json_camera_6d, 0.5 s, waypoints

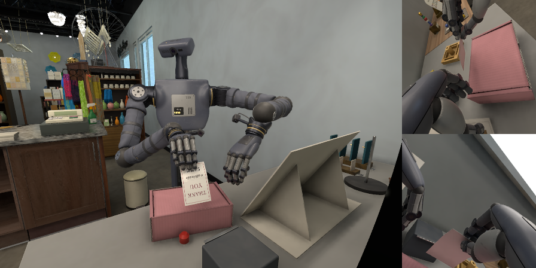R -25 93 566, 23 83 -51, 22 -55 -80, 0, tips 15 41 124, 21 51 125, 4 51 125, -13 46 122, -28 49 109. L 118 134 619, 0 98 22, 76 -14 63, 55, tips 15 -12 124, 21 -82 125, 4 -82 125, -13 -82 121, -28 -85 109. Base. Camera 1262, 0 -98 -21
{"right": {"position": [-0.025, 0.093, 0.566], "rotation": [0.949, -0.074, 0.307, 0.218, -0.553, -0.804], "gripper": 0.000, "thumb": [0.015, 0.041, 0.124], "index": [0.021, 0.051, 0.125], "middle": [0.004, 0.051, 0.125], "ring": [-0.013, 0.046, 0.122], "little": [-0.028, 0.049, 0.109]}, "left": {"position": [0.118, 0.134, 0.619], "rotation": [-0.650, -0.164, 0.742, 0.760, -0.143, 0.634], "gripper": 0.055, "thumb": [0.015, -0.012, 0.124], "index": [0.021, -0.082, 0.125], "middle": [0.004, -0.082, 0.125], "ring": [-0.013, -0.082, 0.121], "little": [-0.028, -0.085, 0.109]}, "base": [0.000, 0.000, 0.000]}

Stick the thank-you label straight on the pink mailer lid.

{"right": {"position": [-0.041, 0.088, 0.597], "rotation": [0.967, -0.055, 0.248, 0.179, -0.544, -0.820], "gripper": 0.000, "thumb": [0.017, 0.060, 0.116], "index": [0.020, 0.039, 0.120], "middle": [0.005, 0.046, 0.122], "ring": [-0.013, 0.046, 0.122], "little": [-0.028, 0.049, 0.109]}, "left": {"position": [0.119, 0.134, 0.619], "rotation": [-0.651, -0.163, 0.742, 0.759, -0.143, 0.635], "gripper": 0.055, "thumb": [0.015, -0.011, 0.124], "index": [0.021, -0.082, 0.125], "middle": [0.004, -0.083, 0.125], "ring": [-0.013, -0.082, 0.122], "little": [-0.028, -0.085, 0.109]}, "base": [0.000, 0.000, 0.000]}
